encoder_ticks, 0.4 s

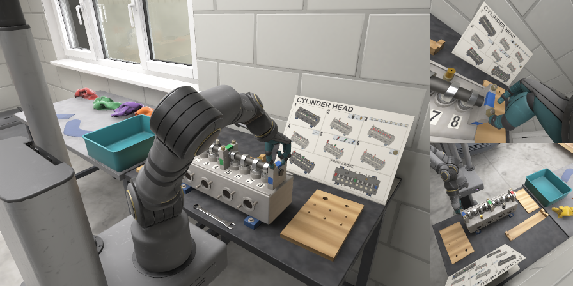R joints -69 -38 -67 132 -73 48 66, 423 -84 990, 0 0 -100, 91 -41 0, 16, tips 11 19 104, 13 58 105, 5 37 62. Torso joints 525. Base. Camera -246 -466 1433, 66 61 -44, 66 -75 -5
1258,1621,1291,3551,1222,2599,2800,16,11,19,104,13,58,105,5,37,62,525,0,0,2048

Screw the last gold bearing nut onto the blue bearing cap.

1215,1635,1262,3528,1223,2599,2811,5,15,21,104,13,58,105,5,37,62,524,0,0,2048
